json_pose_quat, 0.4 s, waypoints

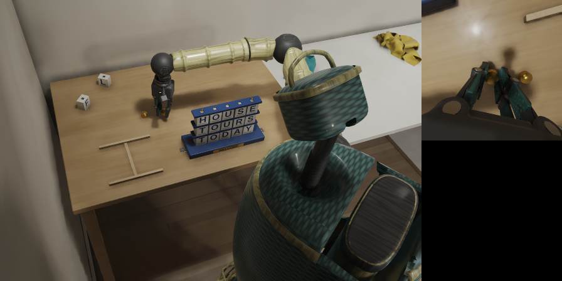R 742 -237 47, 1 1 -100, 88 47 1, 24. Base. Camera -58 623 1178, 36 -56 -75, -80 -60 6
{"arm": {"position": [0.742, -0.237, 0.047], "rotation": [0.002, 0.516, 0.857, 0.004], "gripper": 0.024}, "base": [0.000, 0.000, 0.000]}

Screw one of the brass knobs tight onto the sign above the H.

{"arm": {"position": [0.711, -0.233, 0.144], "rotation": [0.002, 0.440, 0.898, 0.004], "gripper": 0.014}}
